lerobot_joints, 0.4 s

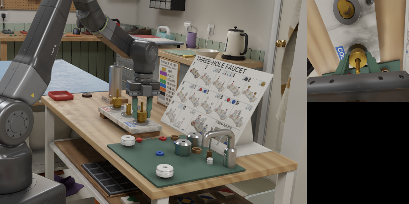R joints 2 39 80 0 61 124, 584 -81 73, 0 0 -100, 81 -58 0, 39. Torso joints 391. Base. Camera -630 -896 495, 82 52 -25, 55 -84 6
{"j1.pos": 1.7, "j2.pos": 39.5, "j3.pos": 79.6, "j4.pos": -0.1, "j5.pos": 60.9, "j6.pos": 123.8, "grip.pos": 35, "t1.pos": 391.5, "forward.pos": 0.0, "left.pos": 0.0, "turn_left.pos": 0.0}

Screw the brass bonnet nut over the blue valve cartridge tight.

{"j1.pos": 1.8, "j2.pos": 39.5, "j3.pos": 79.5, "j4.pos": -0.1, "j5.pos": 61.0, "j6.pos": 124.8, "grip.pos": 48, "t1.pos": 391.4, "forward.pos": -0.1, "left.pos": -0.1, "turn_left.pos": 0.0}
